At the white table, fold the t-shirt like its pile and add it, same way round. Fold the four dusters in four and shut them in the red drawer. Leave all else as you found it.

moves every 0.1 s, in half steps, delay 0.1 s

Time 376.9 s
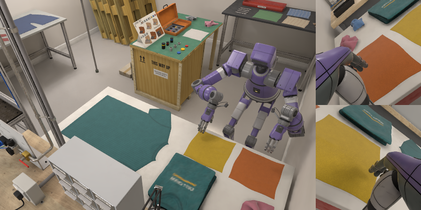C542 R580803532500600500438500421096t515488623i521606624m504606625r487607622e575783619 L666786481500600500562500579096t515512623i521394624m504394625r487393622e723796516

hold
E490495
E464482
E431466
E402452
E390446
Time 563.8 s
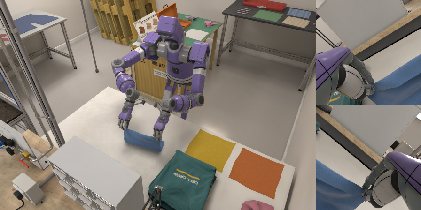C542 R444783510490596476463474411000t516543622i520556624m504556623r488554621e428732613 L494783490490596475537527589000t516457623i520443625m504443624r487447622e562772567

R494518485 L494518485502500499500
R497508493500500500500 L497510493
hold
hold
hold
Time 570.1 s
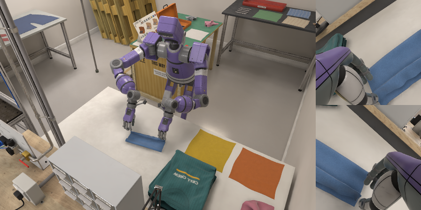C542 R449799532500600498463498407029t514525624i521569625m504569625r488569621e423735620 L503798511499600499541501591028t515475624i521431626m504431626r487431621e572779572

R468476518493504503500 L496476489491510505500
R471484515495504504500 L496482489493508505500
R478488510494502502500 L497488491494506502500
R489494506
R497500503500500500500
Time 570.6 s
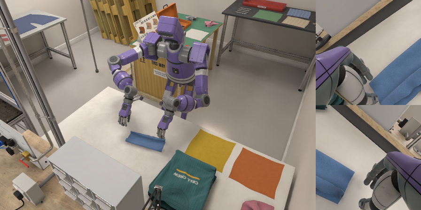C542 R442793535497600492460491409029t514525624i521569625m504569625r488569621e417732627 L502793508496600492548509587028t515475624i521431626m504431626r487431621e574777571

R500500500
hold
L500500500
R508500499500496500500 L505498502
R516502498500490500500 L514496503498500501500
R528502496501482502500 L524494506
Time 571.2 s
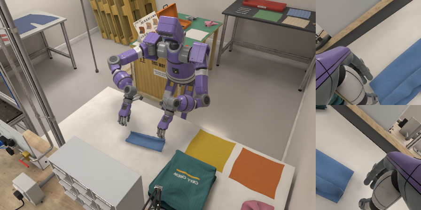C542 R443793535497600492462491408029t514525624i521569625m504569625r488569621e418732627 L503793508496600492548509587028t515475624i521431626m504431626r487431621e575778571

R535502496503476501500 L531492508496500501500t500501500m500499500
R541502495502472499500 L533490509496498501500
R543504495502470499500 L535488508497498503500
R545504494501470502500 L538488509497498503500e541500508
R545502494501470502500 L540490509496498501500i500499500r500499500
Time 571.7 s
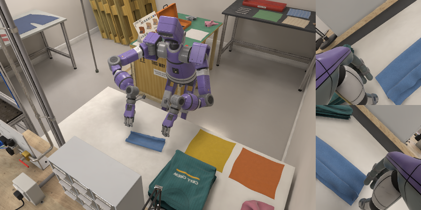C542 R452794534498600493483493402029t514525624i521569625m504569625r488569621e419732625 L510791510494599489547512587029t515475624i521431626m504430626r487431621e582779573

R545502496502470499500e509490484 L538490509496498501500
R545504496502470499500 L538488509496500501500
R545502494502470499500 L538488509496500501500
R545504494502470499500 L538490509496498501500t500501500
R545502494500470500500 L538490509496498501500
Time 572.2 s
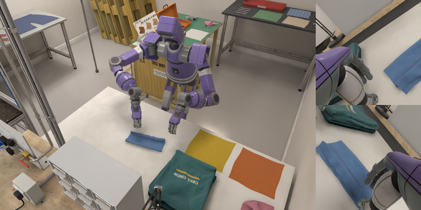C542 R465795533499600494511494401029t514525624i521569625m504569625r488569621e421731621 L521787513492599485546517587030t515476624i521430626m504430626r487430622e593779576

R545502496501470502500 L536488510496498501500
R545502496503468501500 L538488509496498501500
R545504494502468499500e519490476 L538490509497498503500i500499500m500499500
R545504494502470499500 L537490508497498503500
R545502496502470499500 L538488509494498502500
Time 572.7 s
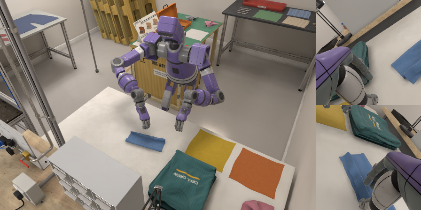C542 R478796531500600495542496409029t514525624i521569625m504569625r488569621e427729614 L532784515490598481543522588031t515476624i521430626m504430626r487430622e604778582

R545502496503470501500 L538488509
R545504496501470502500 L538490509496500501500r500499500
R545504494500470500500 L538490509496500501500
R545504494502470499500 L536490510496498501500
R545504496503470501500 L536488510496498501500
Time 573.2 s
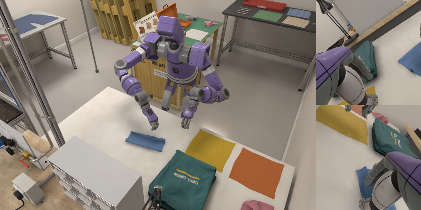C542 R489796530501600496563497423029t514525624i521569625m504569625r488569621e432731609 L541781517489597477542526587032t515476624i521429626m504429626r487429622e612776586

R547502495503468501500 L538490509497498503500t500501500
R545504494503470501500 L540490509494498502500
R545504494500470500500 L538488509494498502500
R545502494500470500500e540510475 L536488510
R543504495503470501500e546508474 L536490510496498501500i500499500m500499500r500499500
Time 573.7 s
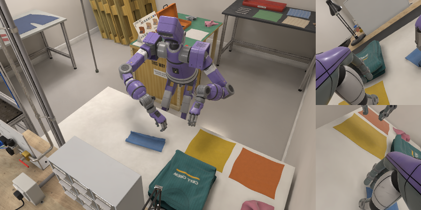C542 R503798528501600499584499446029t514525624i521569625m504569625r488569621e444736600 L552778520487595472540531586033t514477624i521429626m504429626r487429622e623773595

R543502495501472502500e547510476 L535490508496498501500
R541502495500474500500e544510480 L533490507496500501500
R529502498502480499500 L525494505498500501500
R521502499502486499500 L518496504498498501500
R510500498500492500500
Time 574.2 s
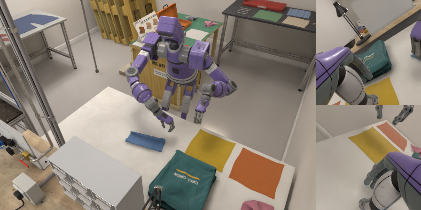C542 R513798527501600500594499467029t514525624i521569625m504569625r488569621e454738595 L561775522486594469539534586033t514477624i521429626m504429626r487428622e628772601

L503500501
R500500500
hold
B501500500
B509499500
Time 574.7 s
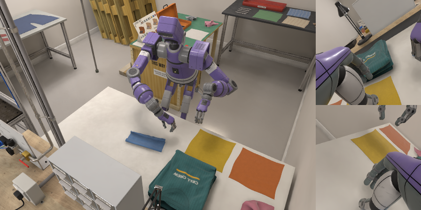C542 R514798527501600500595499469029t514525624i521569625m504569625r488569621e455739595 L561775522486594469538534586033t514477624i521429626m504429626r487428622e629772602

B524498501
L496502495 B540497501
B549496502
B548496502
B541496501
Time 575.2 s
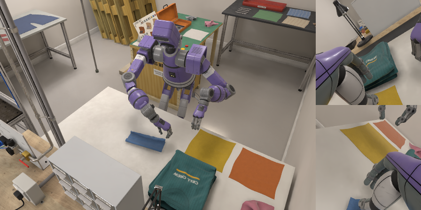C542 R504799509501600500595499470029t514525624i521569625m504569625r488569621e445739577 L552776504487594469538534586033t514477624i521429626m504429626r487428622e619772584

B526498500
hold
hold
hold
hold
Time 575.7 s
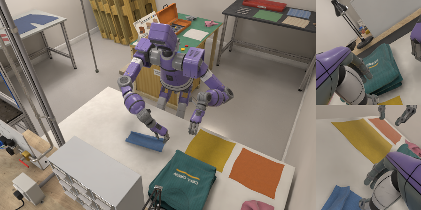C542 R502798504501600500595499470029t515525624i521569625m504569625r488569621e442739571 L550775499487594469538534586034t514477624i521428626m504429626r487428622e616772578

hold
hold
hold
R500506500
R498514501
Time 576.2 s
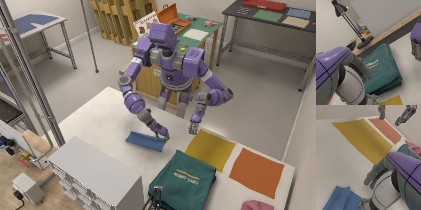C542 R502799504501600500595500470029t514525624i521569625m504569625r488569621e443739571 L549775499487594469538534586034t514477624i521428626m504429626r487428622e616772579

R498524501
R498530501
R500536500
R499538498
R500538500
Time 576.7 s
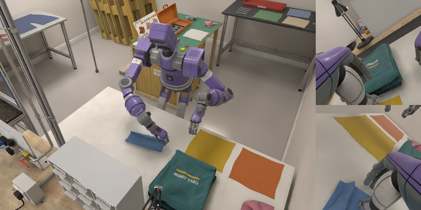C542 R501807503501600500595499470029t514525624i521569625m504569625r488569621e444744572 L549775499487594469538534586034t514477624i521428626m504429626r487428622e616772578

R500534500499502503500
R500528500
R500518500500500500500
hold
Rt500501500
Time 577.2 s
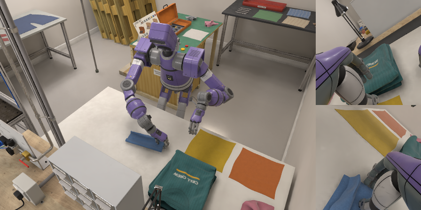C542 R501812503500600500595500469029t515525624i521569625m504569625r488569621e446747572 L549775499487594469538534586034t514477624i521428626m504429626r487428622e616772578

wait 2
R498508501t500502500i500499500r500496500
R496508501t501507499i500496499m500498500r500494500
R495508504t501512497i500493498m500497499
R495508504t501514497i500492498m500496499
Rm500497499
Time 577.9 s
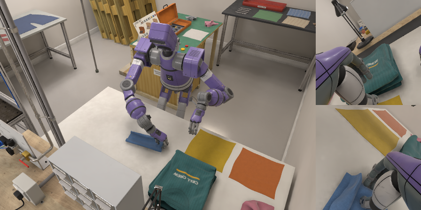C542 R500812504499600500595500469015t516534622i521562624m504566624r488563621e446747572 L549775499487594469538534586034t514477624i521428626m504429626r487428622e616772579

R496506501m500497500r500499500
Rt500504499i500497500m500497500r500498500
R494504502t500504499m500497500r500497500
Ri500497500
R495504504t500504499i499497499m500497499r500497500
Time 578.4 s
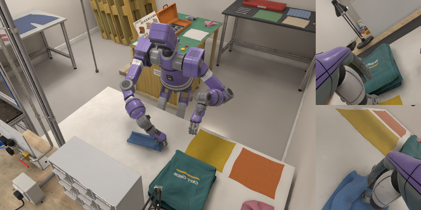C542 R500813504500600500595500469006t516540621i521559624m504563624r488561621e445747573 L549775499487594469538534586034t514477624i521428626m504429626r487428622e616772579

R495504504i499496499
R494504502m500497500r500498500
R494504502t500503499
R492504503t500504499i500496499
Rr500499500
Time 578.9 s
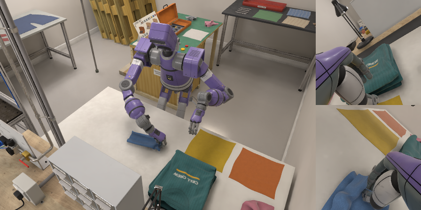C542 R499813504500600500595500469003t516541621i520558624m504560624r488558621e444747573 L549775499487594469538534586034t514477624i521428626m504429626r487428622e616772578

R494504502
Rt500504499i500495499m500498499r500499500
Rr500499500
hold
Rt500505499r500499500
Ri500495499m501498500
hold
Rt500505498i500494498m500497499r500499500
Rt500506498i500493498r500498500
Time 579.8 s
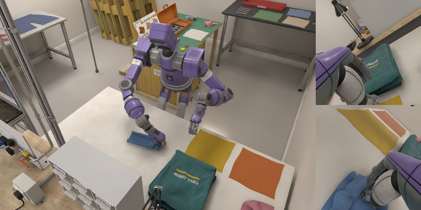C542 R498812504500600500595500469001t516542622i521558625m504559624r488555621e443747573 L549775499487594469538534586034t514477624i521428626m504429626r487428622e616772578

Rm500497499
R495498504499500498500
R491488505499500496500e482490502
R489474504498500494500m500497499
R486462503497500491500t500507498
R481460505498500488500
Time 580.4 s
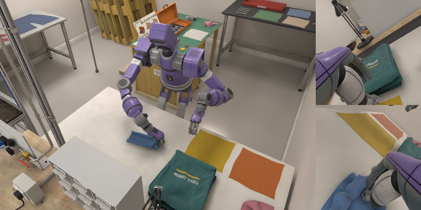C542 R496807505505600498595495469001t516542622i521558625m504559625r488554621e438745575 L549775499487594469538534586034t514477624i521428626m504429626r487428622e616772578

R475460507498500488500m500497499
R469460509495500487500i500493498m500496499r500499500
R466464512495500485500
R462468514496500484500t500507497i499492497
R460472513496500484500t500508497r500499500
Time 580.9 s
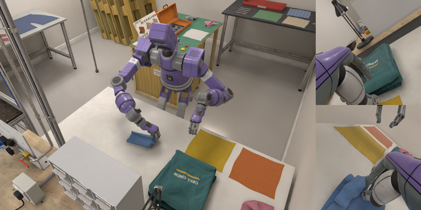C542 R489798507516599494594483469001t517542622i521558625m504558625r488553621e429745580 L549775499487594469538534586034t514477624i521428626m504429626r487428622e616772579

R458478513496498484500
R456486514496498482500e469510531
R456490514496500482500
R458494513496500484500
R467496510496500489500
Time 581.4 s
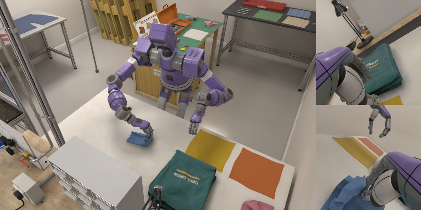C542 R477793511532594490590466471001t516542622i520558625m504558625r488553621e419748590 L549775499487594469538534586034t514477624i521428626m504429626r487428622e616772578

R477498506497500492500
R487500505499500496500
hold
hold
hold
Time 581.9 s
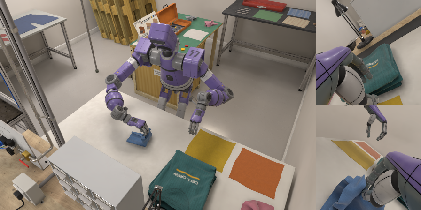C542 R474793512535593488588463472001t516542622i520558625m504558625r488553621e418750592 L549775499487594469538534586034t514477624i521428626m504429626r487428622e616772578

hold
hold
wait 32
R492500501499500496500
R482502504497500492500
R473506508498500490500
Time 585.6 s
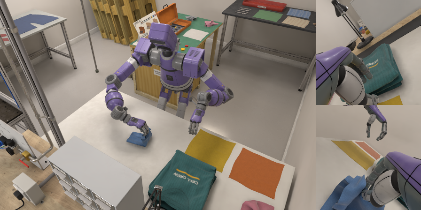C542 R473793512537592487588461472001t516542622i520558625m504558625r488553621e417751594 L549775499487594469538534586034t514477624i521428626m504429626r487428622e616772578

R468506512498500488500
R462510512495500487500
R458514513495500485500
R460516513496500484500
R462518512496500484500e500514511
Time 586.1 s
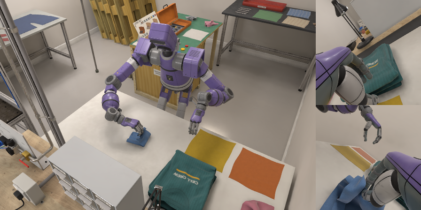C542 R464795516548586484582450473001t516542622i520558625m504558625r488553621e416756599 L549775499487594469538534586034t514477624i521428626m504429626r487428622e616772578

R464522511495500487500e503512508
R466528510496500489500
R467532510498500490500
R472534510498500490500
R475532507497500492500
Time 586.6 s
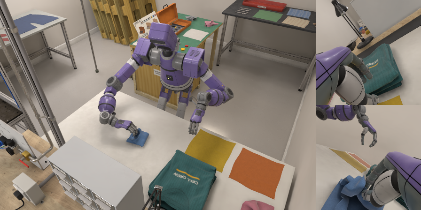C542 R456801518557580482576440475001t516542622i520558625m504558625r488553621e418759599 L549775499487594469538534586034t514477624i521428626m504429626r487428622e616772579

R479532508498500494500
R487526505499500496500
R492518503
hold
R498502501500500500500
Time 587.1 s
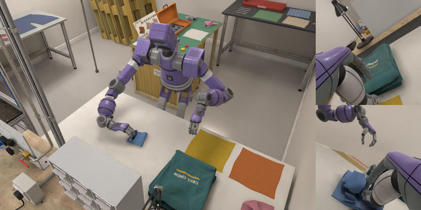C542 R451808520561577480573436476001t516542622i520558625m504558625r488553621e422762597 L549775499487594469538534586034t514477624i521428626m504429626r487428622e616772578

hold
hold
R497500499
R494500500t500507498i500493498
R494498502t500503499i500495499m500497499r500502500
R494498502t499496501i500500499m500501500r500506500
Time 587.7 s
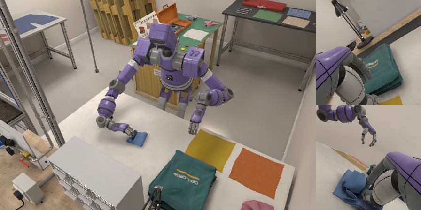C542 R450808520561577480573436476001t516542622i521558625m504558625r488553621e422762596 L549775499487594469538534586034t514477624i521428626m504429626r487428622e616772578

R494498502t499490502i500504500m500504500r500509500
R494498500i500503500m500503500r500506500
R494498502t499490501i500507501m500505500r500507500
R494498502i500504500
R491500503501500504500t500497500
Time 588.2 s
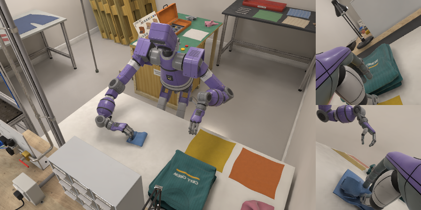C542 R449808520561577480573436476017t515531624i521563625m504563625r488563621e422762597 L549775499487594469538534586034t514477624i521428626m504429626r487428622e616772578

R486502503502500506500t500499500i500501500m500502500r500502500
R481502505503500509500i500501500
R476502509505500515500t500499500i500502500m500502500r500502500
R472500510504500518500
R469496509504500518500t500498500i500502500r500502500
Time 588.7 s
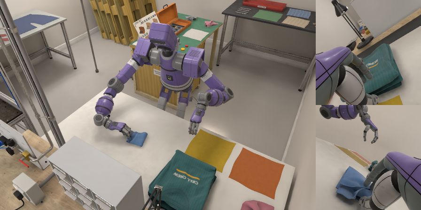C542 R444808522554583483578444474023t515528624i521566625m504566625r488566621e418759599 L549775499487594469538534586034t514477624i521428626m504429626r487428622e616772578

R471486508507500519500m500501500
R473478508507500519500t500498500i500501500m500502500e469468515
R483472506506500517500i500501500r500501500
R494470502506500517500t500498500i500502500r500502500
R504468499504500516500
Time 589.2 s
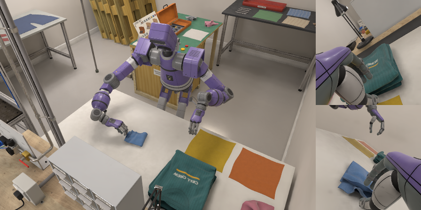C542 R437804524539591487587459472027t515526624i521568625m504568625r488568621e411752603 L549775499487594469538534586034t514477624i521428626m504429626r487428622e616772578

R506468498504500516500t500498500m500501500
R508464497505500513500
R511466496505500513500i500501500m500501500r500501500
R512474498503498509500
R510480498502500506500
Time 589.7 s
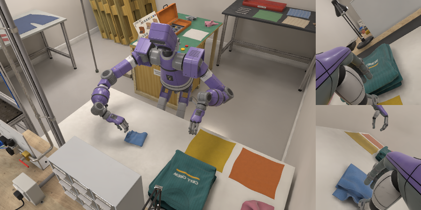C542 R438795524526596491591472470030t514524624i521569625m504569625r488570621e408746604 L549775499487594469538534586034t514477624i521428626m504429626r487428622e616772578

R504490499501500504500
hold
hold
hold
R513500500501500502500m500501500
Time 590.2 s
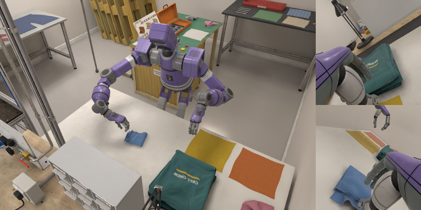C542 R439793524524597492592475470031t514524624i521570625m504569625r488571621e408745603 L549775499487594469538534586034t514477624i521428626m504429626r487428622e616772578

R528500496502500506500t501499500i500501500r500501500
R544500492503500509500e503490490
R553502489504500511500t500498500i500501500m501501500e506486483
R562504488503500514500
R564506487504502516500i500501500m500502500r500501500
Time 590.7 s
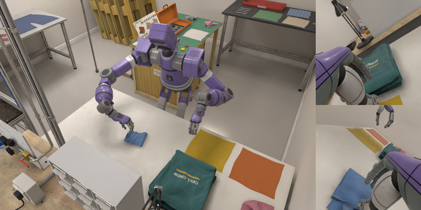C542 R447793522518598494593481470033t515523624i521571625m504570625r488571621e409744601 L549775499487594469538534586034t514477624i521428626m504429626r487428622e616772578

R561508486505502515500t500499500m500501500
R560510484505500515500
R560518484504500518500
R558526483504500516500e534492460
R551538483505500515500
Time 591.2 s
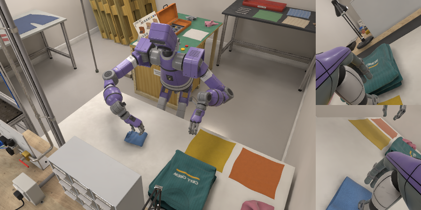C542 R463796518503600499595497468035t515522624i521572625m504572625r488572621e415742592 L549775499487594469538534586034t514477624i521428626m504429626r487428622e616772578

R538548486505500515500
R519552493502500510500
R506550498
R501542502
R501530502
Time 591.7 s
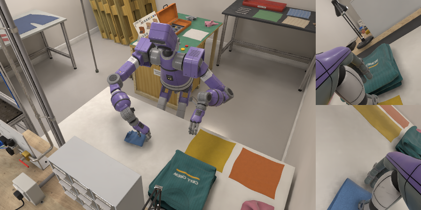C542 R471810516493600502595507469035t515522624i521572625m504572625r488572621e423746585 L549775499487594469538534586034t514477624i521428626m504429626r487428622e616771579

R500518500
hold
Rt500501500
hold
Ri500502501
Rt500503500i500499500m500499500r500498500
Rt500504500r500494500
